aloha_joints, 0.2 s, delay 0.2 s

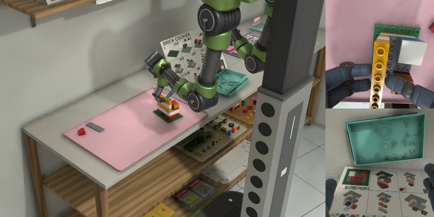R joints 16 6 115 -38 -102 -126, 463 -400 997, 0 0 -100, -9 100 0, 126, tips 0 -75 146, 12 74 147, -12 74 147. L joints -11 3 98 36 -100 100, 457 91 874, -4 9 -100, -16 -98 -8, 16, tips 0 15 125, 12 -18 129, -12 -18 130. Torso joints 701. Base. Camera -833 1528 2034, 57 -63 -53, -74 -68 1
[-0.199, 0.059, 1.716, 0.632, -1.754, 1.750, 0.13, 0.000, 0.015, 0.125, 0.012, -0.018, 0.129, -0.012, -0.018, 0.130, 0.280, 0.110, 2.012, -0.662, -1.775, -2.196, 1.00, 0.000, -0.075, 0.146, 0.012, 0.074, 0.147, -0.012, 0.074, 0.147, 0.701, 0.000, 0.000, 0.000]

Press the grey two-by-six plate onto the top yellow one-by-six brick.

[-0.096, 0.119, 1.818, 0.676, -1.913, 1.810, 0.16, 0.000, 0.018, 0.128, 0.012, -0.017, 0.129, -0.012, -0.017, 0.130, 0.279, 0.110, 2.010, -0.662, -1.774, -2.194, 1.00, 0.000, -0.075, 0.146, 0.012, 0.074, 0.147, -0.012, 0.074, 0.147, 0.701, 0.000, 0.000, 0.000]
